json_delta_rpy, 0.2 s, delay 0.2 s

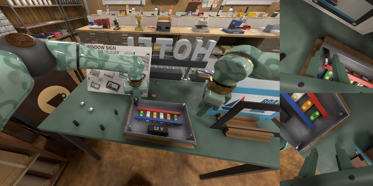R 418 -259 121, 1 0 -100, 85 -53 1, 39. L 535 22 52, 0 0 -100, 11 -99 0, 26. Base. Head 0 44. Camera 181 0 449, 72 0 -70, 0 -100 0

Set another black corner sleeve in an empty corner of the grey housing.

{"left": {"position": {"x": -13.7, "y": 24.7, "z": 19.7}, "rotation": {"roll": 0.0, "pitch": -0.1, "yaw": 3.3}, "grip": 0.33}}
